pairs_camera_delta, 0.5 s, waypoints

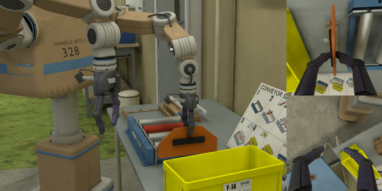R -94 76 1011, 3 97 25, 37 -24 90, 50, tips 0 -34 146, 0 33 146. L 163 131 1373, 4 97 24, -22 -23 95, 0, tips 0 8 145, 0 -7 146. Base. Camera 613, -3 -97 -24

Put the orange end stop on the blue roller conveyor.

R: position x=+0 y=-1 z=+1 grip=+1 thumb thumb_x=+0 thumb_y=+0 thumb_z=+0 index index_x=+0 index_y=+0 index_z=+0 | L: position x=-17 y=-72 z=+109 rotation rx=+0.2 ry=-0.1 rz=+0.3 thumb thumb_x=+0 thumb_y=-30 thumb_z=-20 index index_x=+0 index_y=+43 index_z=-34 | base forward=+0 left=+0 turn_left=+0.0
